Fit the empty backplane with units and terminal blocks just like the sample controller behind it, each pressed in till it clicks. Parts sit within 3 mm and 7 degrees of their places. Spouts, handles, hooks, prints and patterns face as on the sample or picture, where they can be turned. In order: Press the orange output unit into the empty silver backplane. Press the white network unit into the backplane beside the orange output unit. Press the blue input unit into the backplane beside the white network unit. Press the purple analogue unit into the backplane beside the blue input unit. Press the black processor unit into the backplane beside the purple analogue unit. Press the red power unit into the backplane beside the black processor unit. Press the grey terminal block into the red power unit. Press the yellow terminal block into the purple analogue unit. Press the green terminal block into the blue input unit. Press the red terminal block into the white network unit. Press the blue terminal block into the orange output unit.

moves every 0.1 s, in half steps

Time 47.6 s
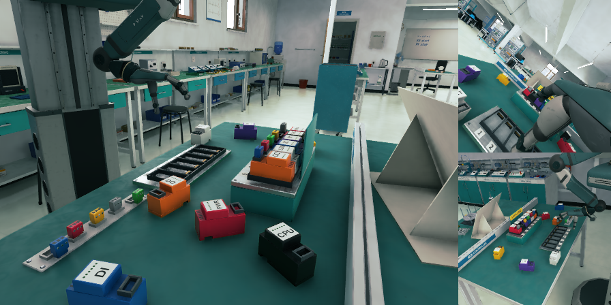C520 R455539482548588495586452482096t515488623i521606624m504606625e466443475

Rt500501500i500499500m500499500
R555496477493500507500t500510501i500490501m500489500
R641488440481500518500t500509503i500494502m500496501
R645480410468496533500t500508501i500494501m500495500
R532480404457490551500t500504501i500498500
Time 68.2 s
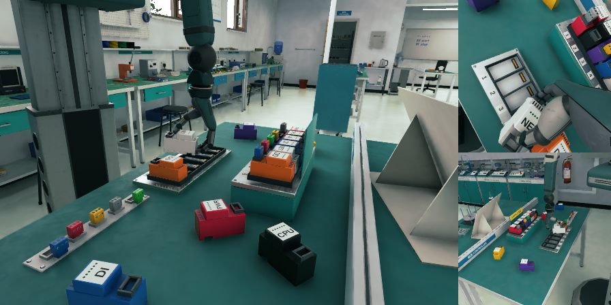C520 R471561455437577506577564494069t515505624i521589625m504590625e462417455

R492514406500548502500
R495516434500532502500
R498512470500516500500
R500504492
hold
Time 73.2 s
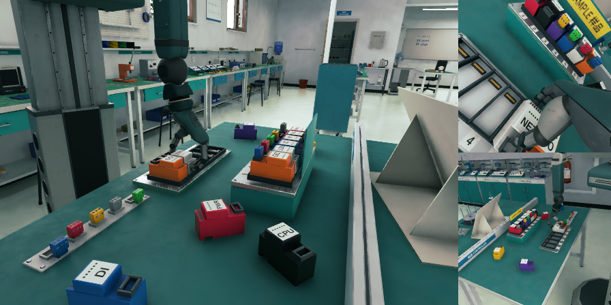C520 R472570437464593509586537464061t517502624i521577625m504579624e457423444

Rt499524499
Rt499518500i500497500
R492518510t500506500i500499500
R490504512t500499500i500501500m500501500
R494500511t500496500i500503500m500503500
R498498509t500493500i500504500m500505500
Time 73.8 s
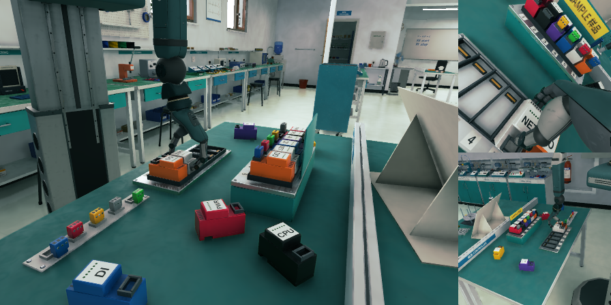C520 R471569437466594508586535464063t516502624i521580625m504581624e457422444

R499492506t500494500i500510500m500509500
R503486504t499496500m500507501
R504472499t499502500m500505501
R502460500t499506500i500501500
R500446500t499506500
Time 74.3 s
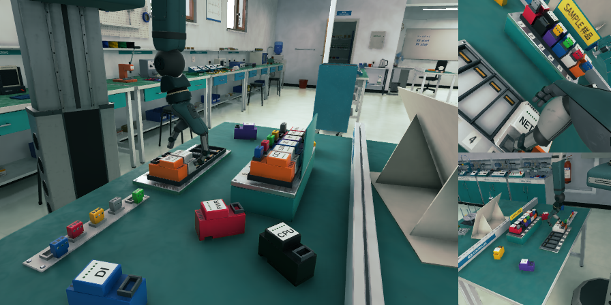C520 R472564438467594507587533463075t516499624i521590625m504589625e457416444

R500442500
R500458500
hold
hold
hold
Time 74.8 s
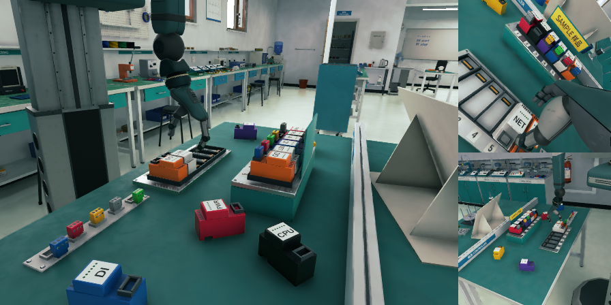C520 R472555438467594507587533463072t515503624i521590625m504590625e456408445

hold
B501500500
B509500500
B524500501
B541500502
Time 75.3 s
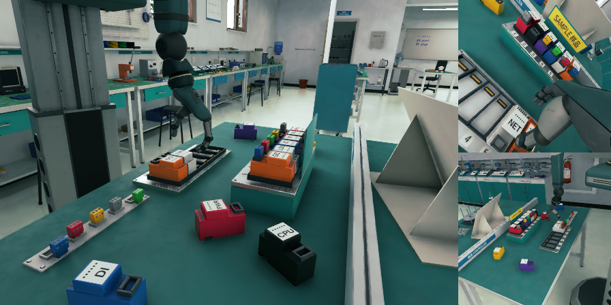C520 R475555434468594507587532463072t515503624i521590625m504590625e459408442

B551500503
B552500503
B545500503
B532500502
B515500501
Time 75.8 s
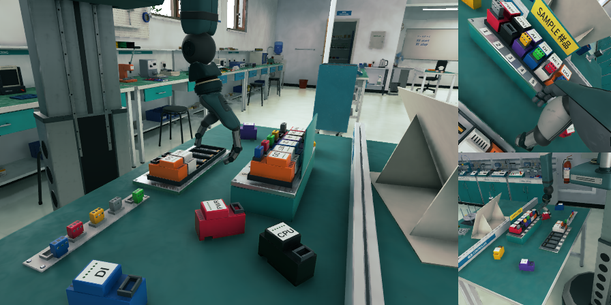C520 R492556419467594507587533464072t515503624i521590625m504590625e476408426

hold
hold
hold
hold
hold
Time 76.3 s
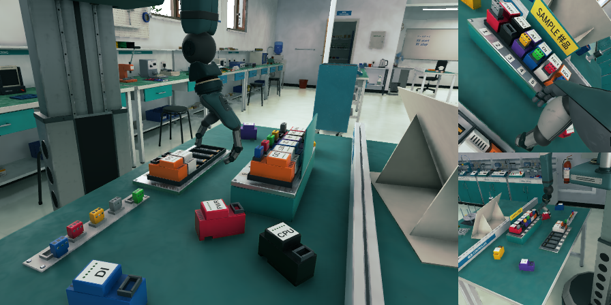C520 R492556419467594507587533464072t515503624i521590625m504590625e476408426

hold
hold
R500468498t500495500i500506500m500506500
R499434496500502500500
R498400490502508500500
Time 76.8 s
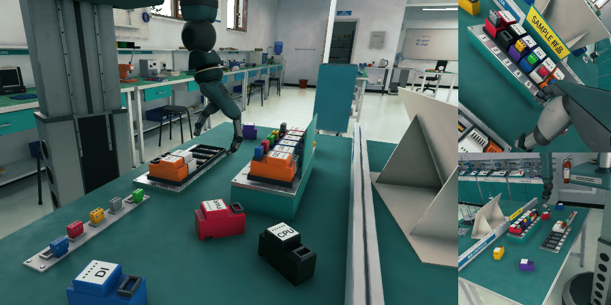C520 R492547418468594507587533463081t515499624i521595625m504595626e475402426

R493384483504516499500i500501500
R486376468506528501500
R481378455510538500500
R473386436512552500500
R466396421514566499500
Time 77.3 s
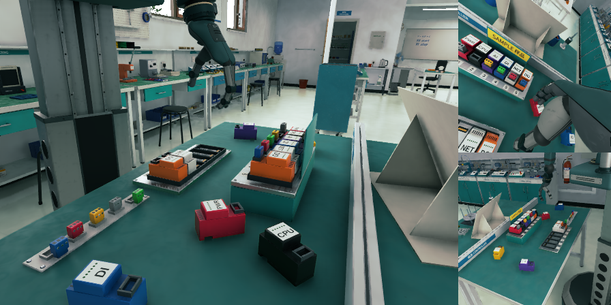C520 R488516408474594524571535439082t515498624i521595625m504595625e461375426

R460414408518580498500
R454434399518588498500
R451454394518592497500
R450468392518592497500
R449482394516594497500
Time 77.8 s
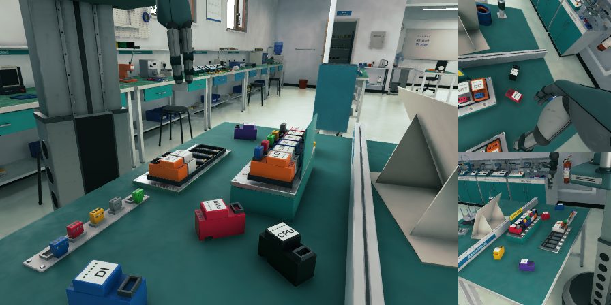C520 R478502384506588547510546412082t515498624i521595625m504595625e444365419

R447492396515594495500
R447500398513594495500
R448502400513594495500
R450504402514594497500
R451504406512594498500
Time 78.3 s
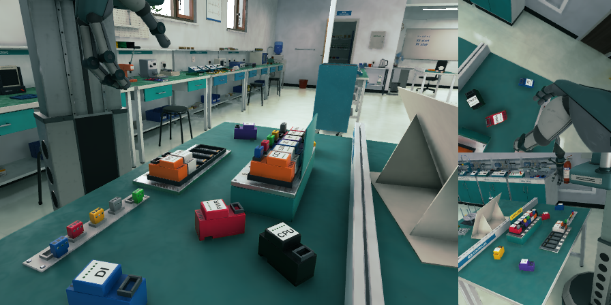C520 R467501359546581535446557439082t515498624i521595625m504595625e434370408

R453506405512594498500
R455506407510594498500
R458506408510592500500
R461508416508588500500
R468514433506572501500
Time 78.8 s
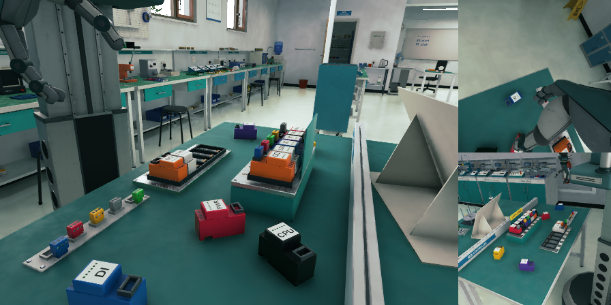C520 R456503334561580497420561501082t515498624i521595625m504595625e428380399

R479516453504552501500
R489510476502528502500
hold
hold
R500500500
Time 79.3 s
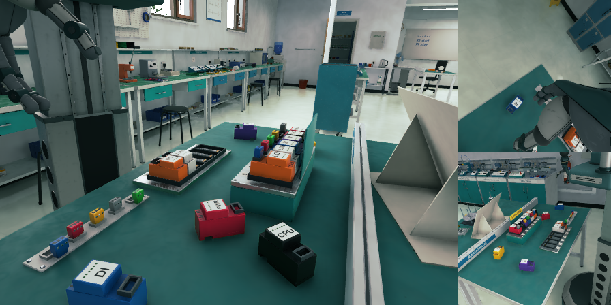C520 R454505330559580488422560516082t515498624i521595625m504595625e427385396

hold
hold
R500506502
R500516502e500514500
R500528500e500528502
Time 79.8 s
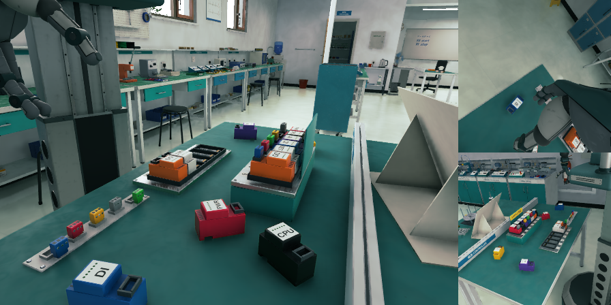C520 R454507330559580488422560516082t515498624i521595625m504595625e427386396

R502538500e500540502
R502544500e500544500
R500554500e502550498
R500552500e500548498
R500546500e500544500
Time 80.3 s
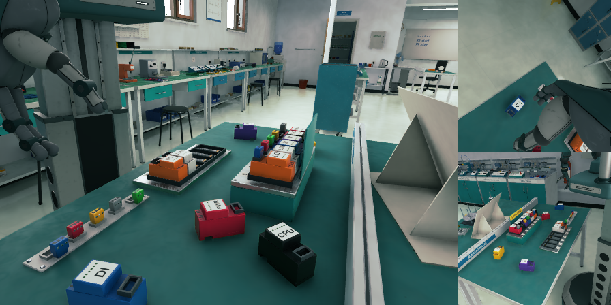C520 R454520329559580488422560516082t515498624i521595625m504595625e427398395

R500540500e500540500
R500540500e500540500
R500538500e500538500
R500538500e500538502
R500540500e500540500
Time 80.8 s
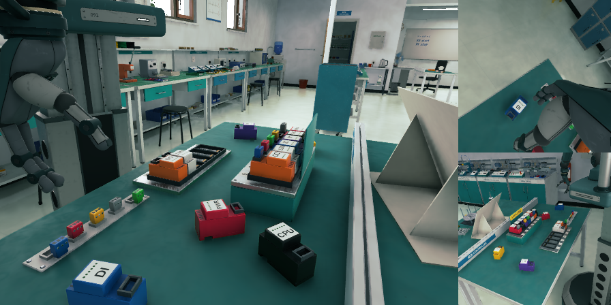C520 R454530329559580488422560516082t515498624i521595625m504595625e428408395

R500542500e500540500
R500536500e500536500
R500534500e498534502
R500538500e498538502
R500542500500500500500e500542500
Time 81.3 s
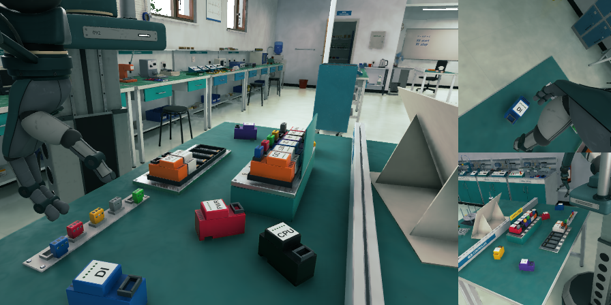C520 R454540329559580488422560516082t515498624i521595625m504595625e428418395

R500542500e500540500
R500538500e500536502
R498538500e500538502
R500540500e500540502
R500542500e500542500
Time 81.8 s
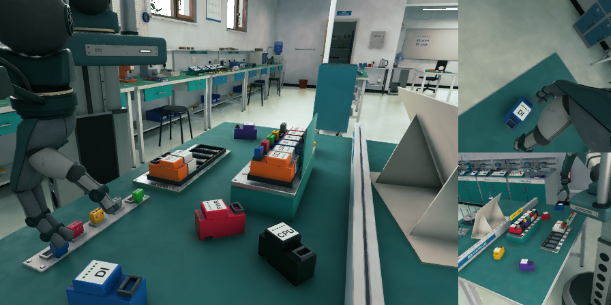C520 R454550329559580488422560516082t515498624i521595625m504595625e427429395

R500538500e500538502
R500532500e499534504
R500522500e499526504
hold
hold
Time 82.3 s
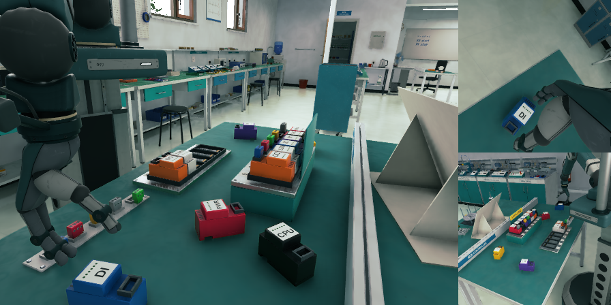C520 R454556329559580488422560516082t515498624i521595625m504595625e427436396

hold
hold
hold
R500520500
R502542500
R502566500
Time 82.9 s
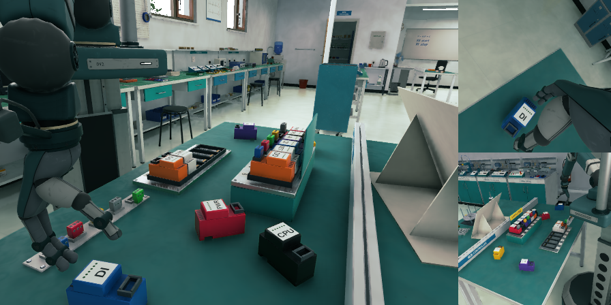C520 R454560329559580488422560516082t515498624i521595625m504595625e428439395

R502576500
R500568502
R500548500t500507500i500495500m500495500
R498526500
R500512500t500507500i500495500m500495500
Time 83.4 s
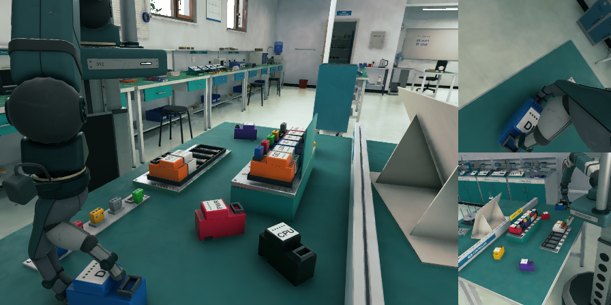C520 R454574329559580488422560516075t515502624i521591625m504592625e429449391

Rt500501500i501500500m500495500
Rt500507501i500497500m500499500
Rt501518500i500491500m500496499
Rt501529499i499484500m500493499
R500504500t502531497i499483499m500492499
Rt502531497i499481499m500491499
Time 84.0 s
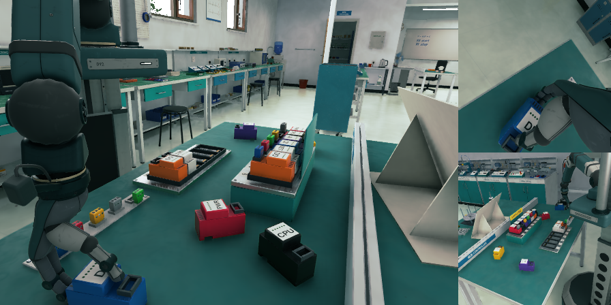C520 R454574329559580488422560516071t515503624i521589625m504590625e429449391

hold
hold
R501480504
R502450508500496500500
R503414516498488500500
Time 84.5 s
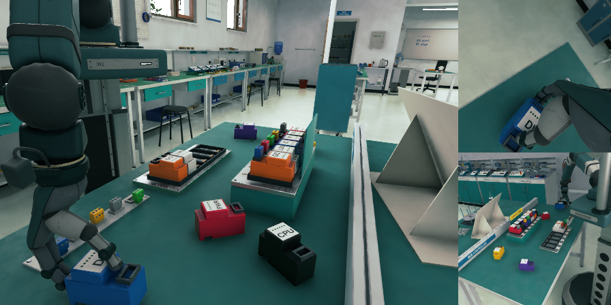C520 R455568330559580489421560514069t515505624i521589625m503590625e429445392

R504394532500478500500
R508394551502462500500
R514406569502448502500
R517422584502434502500
R517438599504426501500
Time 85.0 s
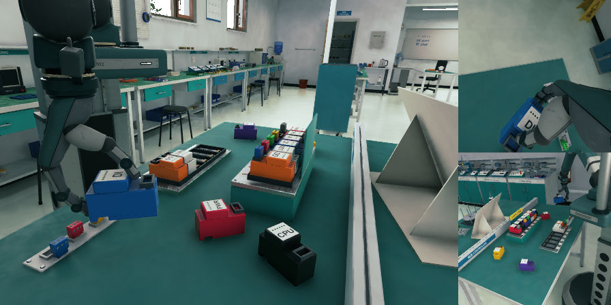C520 R458544347558580515422560481069t515505624i521589625m504590625e427422404

R521456608504420501500
R522470612504416499500
R524482613504414499500
R525490615504412501500
R527496617504412499500
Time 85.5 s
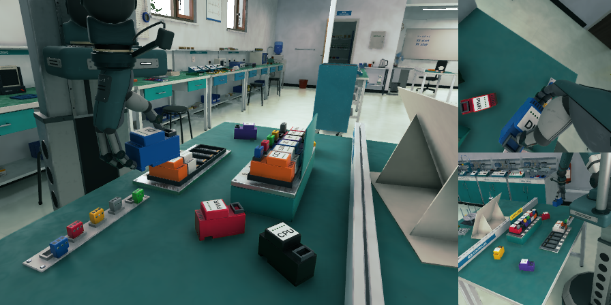C520 R463538378532579552455561435069t515505624i521589625m503590625e430410418

R527498619504414499500
R528500621504414501500
R528500621506414501500t501528497i500480499m501490499
R526500621506414501500
R526500621504414499500
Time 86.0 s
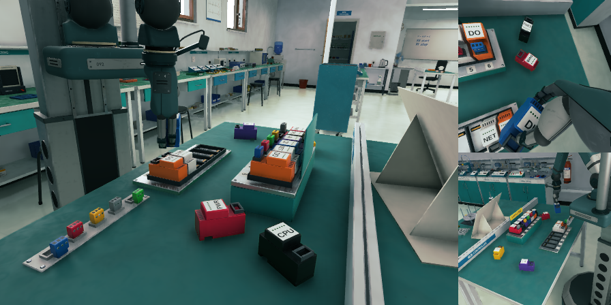C520 R468538410486577563512564424069t515505624i521589625m504590625e437404431

R526500623504414499500
R527500625504414501500
R527502625504414501500
R526506623504416501500
R522528610504424501500
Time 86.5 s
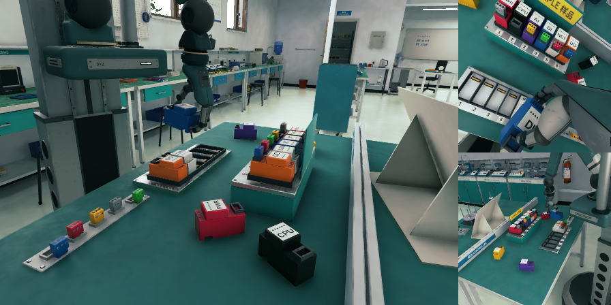C520 R474539441446575538560566456069t515505624i521589625m504590625e446401447

R516554591502438502500
R510588551502464502500
R505606515
R499600496
R499574496
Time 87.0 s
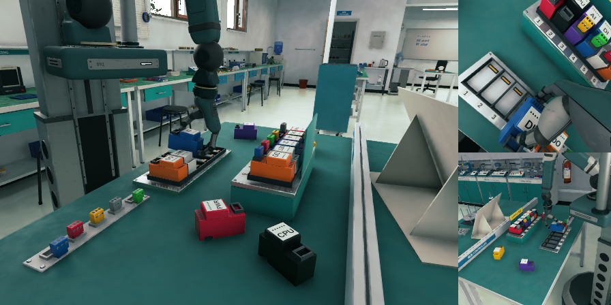C520 R475561450437574526568568471069t515505624i521589625m504590625e464416449

R500540498
R500514500
hold
hold
R498508500500500498500
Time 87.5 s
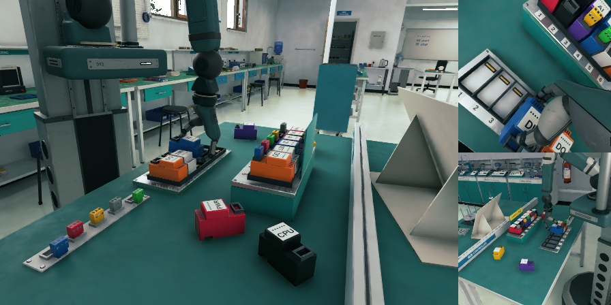C520 R475564450438574526568567471069t515505624i521589625m504590625e468420448

R496514499500502498500
R498516498
R502512498
R507508496
R509506496
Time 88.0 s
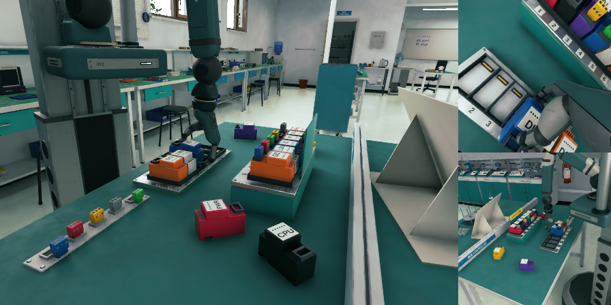C520 R476567449439575526568567470069t515505624i521589625m504590625e469422447

R509504496
R506502497
hold
R504500499
hold
